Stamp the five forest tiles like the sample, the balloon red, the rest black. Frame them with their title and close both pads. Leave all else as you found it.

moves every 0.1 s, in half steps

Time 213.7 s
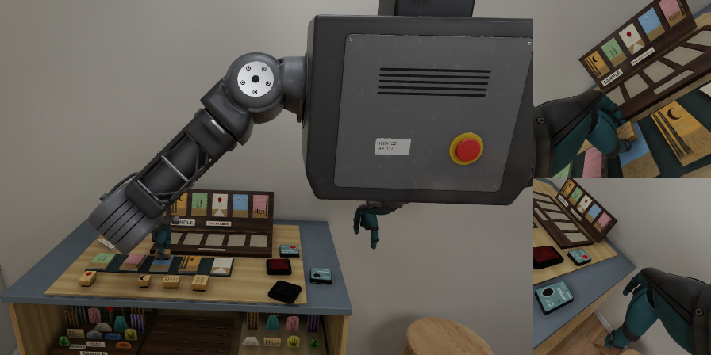C519 R576632502499600499471500596053t515500624i515593625m506544574r490540566e670560457 L422652510500600500503500400022t513473624i522437625m506436625r490457556e438573403

L495468491
L486454484500502500500
L464460461500504500500
L447476439500506500500
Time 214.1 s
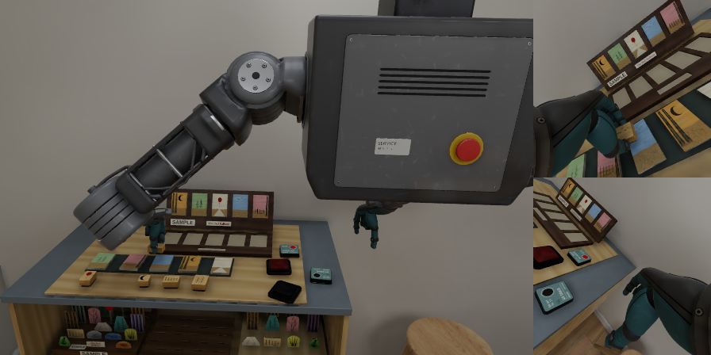C519 R576632502499600499471500596053t515500624i515593625m506544574r490540566e670560457 L417645504500600500502500400022t511473624i522437625m506435625r490457556e435568398

L435490425500506500500t506465485i499520492m500517493
L432496423500506500500
L432502423500506500500
L437508426500506500500
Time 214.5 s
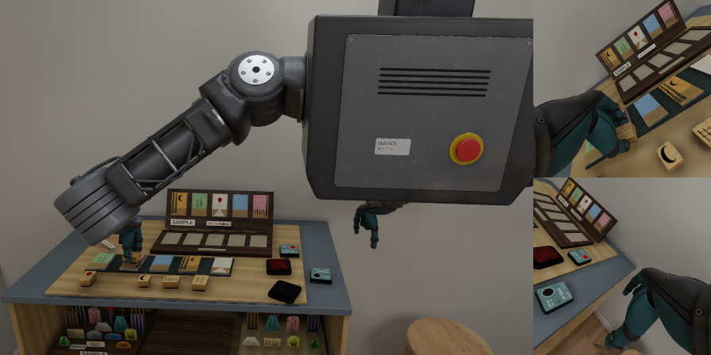C519 R576632502499600499471500596053t515500624i515593625m506544574r490540566e670560457 L403644489500600501497501400022t511473624i524438625m507435626r490457556e433562389

L447520439500506500500t507465485
L461532457
L480542477500502500500
L495546491t508464485m498517492
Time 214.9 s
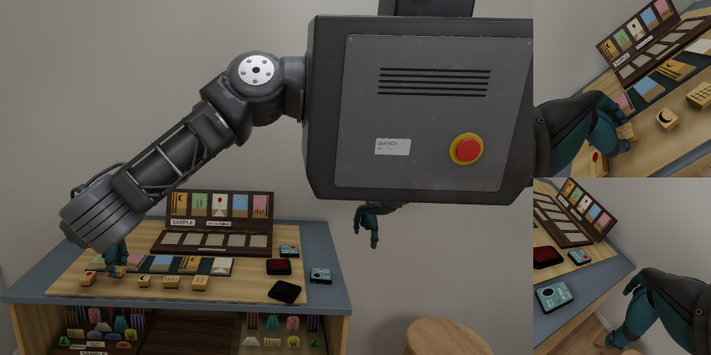C519 R576632502499600499471500596053t515500624i515593625m506544574r490540566e670560457 L396651481500600501495501400022t512473624i524438625m507435626r490457556e435564388

L500538498
L500524500
L498512500
hold
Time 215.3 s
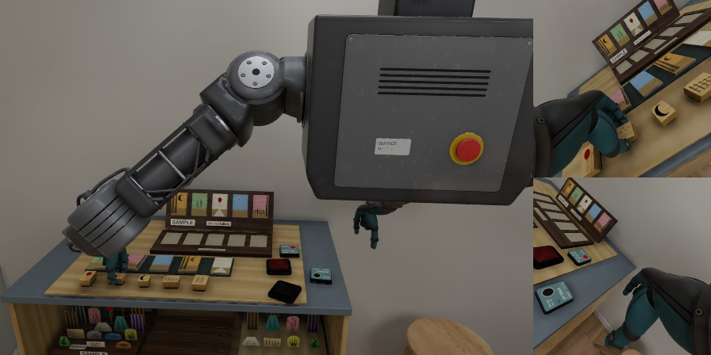C519 R576632502499600499471500596053t515500624i515593625m506544574r490540566e670560457 L396656481500600501495501400022t514473624i524438625m506435625r490457556e436567390

hold
Lt505472490i497515494m500512495
Lt502490498i499505499m500504499
Lt500501500i500499500m500499500
Lt500503500i500497500m499497500
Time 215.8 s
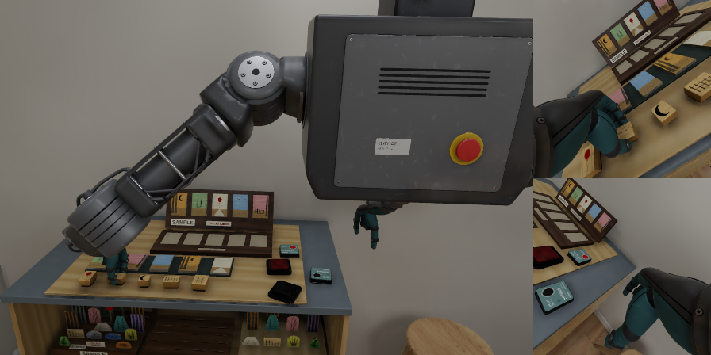C519 R576632502499600499471500596053t515500624i515593625m506544574r490540566e670560457 L396656481500600501495501400024t514475625i524437626m506435625r490457556e436567390

Lt500504500i500495500m499495500
Lt500510500i500486500m500487500r500502504
Lt501508500i500488500m501491500r500501505
Lt501504500i500493500r500501505
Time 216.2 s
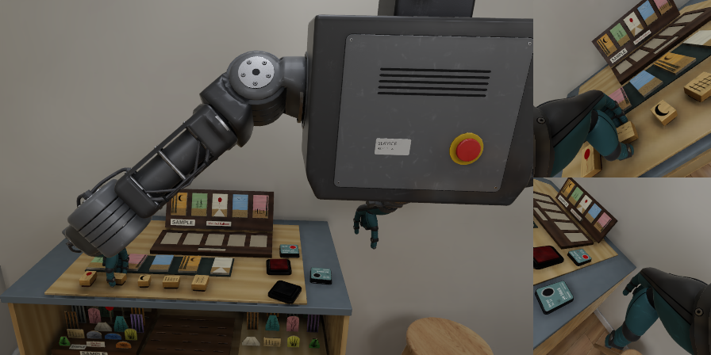C519 R576632502499600499471500596053t515500624i515593625m506544574r490540566e670560457 L396656481500600501495501400044t514483625i524425626m506424625r490459559e436567390

Lr500501506
Lt500499500r500501505
L500498500r500501504
L500486500
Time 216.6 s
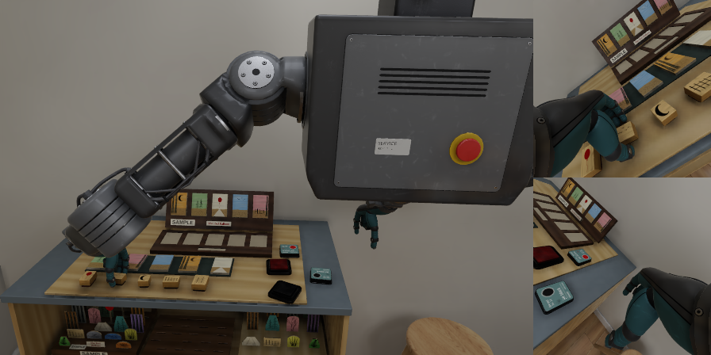C519 R576632502499600499471500596053t515500624i515593625m506544574r490540566e670560457 L396656481500600501495501400045t515483624i524423626m506423625r490460565e436567390

L500470500
L498458500500496500500
L496456499500488500500
L492468497500478500500
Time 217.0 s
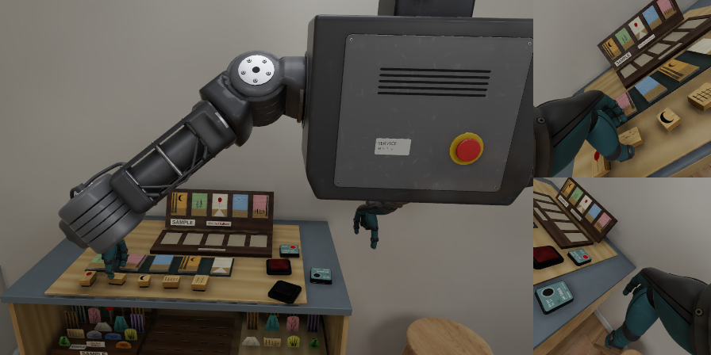C519 R576632502499600499471500596053t515500624i515593625m506544574r490540566e670560457 L396648481500600501498501400045t515483624i524423626m506423625r490460566e435563386

L488482498500470498500
L485494496500464498500
L483498496500460500500
L483502496500458502500
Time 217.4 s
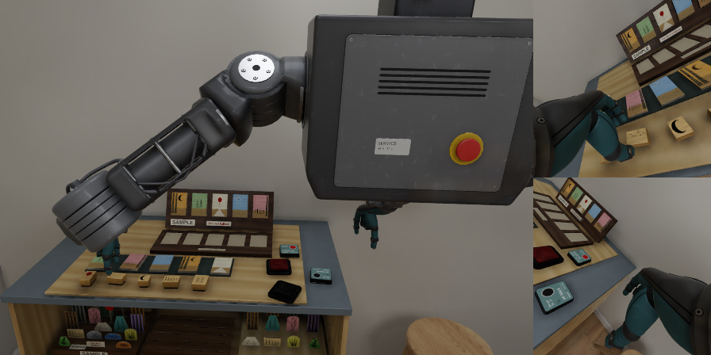C519 R576632502499600499471500596053t515500624i515593625m506544574r490540566e670560457 L393646480500600500523500403045t515483624i524423626m506423625r490460566e435561383

L481502497500458500500
L482502499500460500500
L481502497500460500500
L483502496500458500500
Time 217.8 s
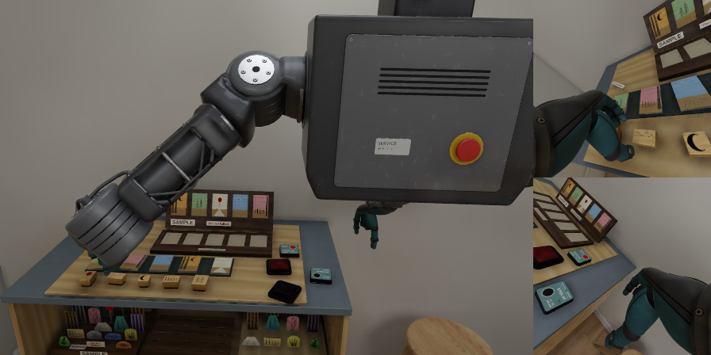C519 R576632502499600499471500596053t515500624i515593625m506544574r490540566e670560457 L389646479500600500550500413045t515483624i524423626m506423625r490460566e440567383

L485502496500458500500
L483500496500460500500
L481502497500460500500
L481502497500460502500
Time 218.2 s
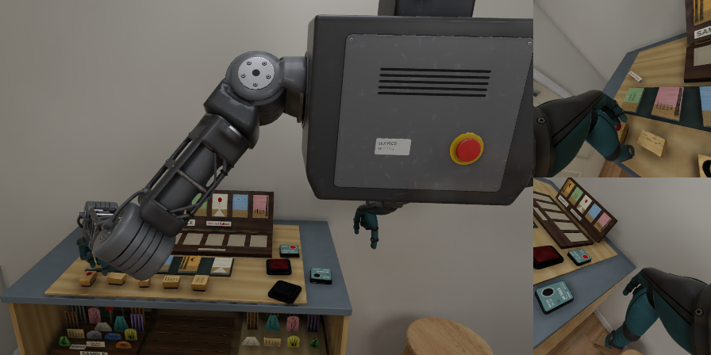C519 R576632502499600499471500596053t515500624i515593625m506544574r490540566e670560457 L385646479501600501573500432045t515483624i524423626m506423625r490460566e448576386

L483502496498460502500
L483500496498460500500
L481500497500458500500
L483502496500460500500
